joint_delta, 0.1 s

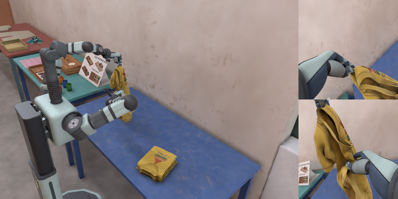R joints 119 27 55 126 -4 51 9, 497 74 318, 26 92 -30, 96 -22 16, 0, tips 17 55 96, 17 73 108, 3 35 104, -11 54 103. L joints 156 17 65 89 68 -9 -19, 542 87 509, 34 0 -94, -94 1 -34, 0, tips 12 -35 104, 18 -42 105, 3 -39 105, -10 -38 102. Torso joints 734. Base. Camera -313 -1222 1151, 56 65 -51, 76 -64 2

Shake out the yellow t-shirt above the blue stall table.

Rt501517485i500486500m502490493r500503500 Lt507460473i496527484m502512493r500501501 B500500500
